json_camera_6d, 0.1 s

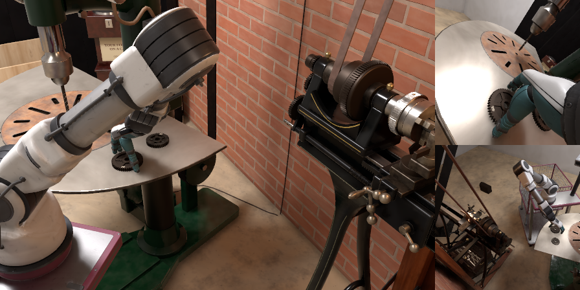R -252 37 1211, -1 82 58, -63 -45 63, 96, tips 15 -8 124, 21 102 125, 4 103 126, -12 103 122. Camera 1568, 0 -83 -56
{"arm": {"position": [-0.252, 0.037, 1.211], "rotation": [-0.773, 0.358, -0.523, -0.634, -0.454, 0.626], "gripper": 0.096, "thumb": [0.015, -0.008, 0.124], "index": [0.021, 0.102, 0.125], "middle": [0.004, 0.103, 0.126], "ring": [-0.012, 0.103, 0.122]}}

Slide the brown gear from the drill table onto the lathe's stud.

{"arm": {"position": [-0.252, 0.037, 1.211], "rotation": [-0.774, 0.358, -0.522, -0.633, -0.454, 0.627], "gripper": 0.094, "thumb": [0.015, -0.006, 0.124], "index": [0.021, 0.100, 0.126], "middle": [0.004, 0.101, 0.126], "ring": [-0.012, 0.101, 0.122]}}
